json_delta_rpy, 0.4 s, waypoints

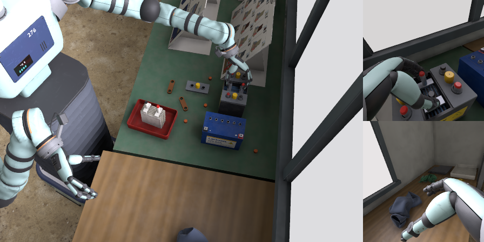R 489 -216 348, 69 40 -61, 52 -86 2, 81, tips 13 -10 103, 18 89 104, 3 90 105. L 649 387 126, 13 -53 -84, -95 -30 4, 50, tips 12 -7 105, 20 -68 105, 4 -71 105. Base. Camera 811 -365 1153, -23 43 -87, 87 49 2

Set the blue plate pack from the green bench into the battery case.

{"right": {"position": {"x": -1.0, "y": -0.8, "z": 0.3}, "rotation": {"roll": 0.1, "pitch": -0.1, "yaw": 0.0}}, "left": {"position": {"x": -0.3, "y": 0.1, "z": -7.3}, "rotation": {"roll": -0.1, "pitch": -0.1, "yaw": 0.0}, "grip": 0.44, "thumb": {"thumb_x": 3.9, "thumb_y": -29.9, "thumb_z": -5.3}, "index": {"index_x": -2.4, "index_y": 14.5, "index_z": -2.1}, "middle": {"middle_x": 1.5, "middle_y": 15.6, "middle_z": -3.0}}, "base": {"forward": 0.0, "left": -0.1, "turn_left": 0.0}}
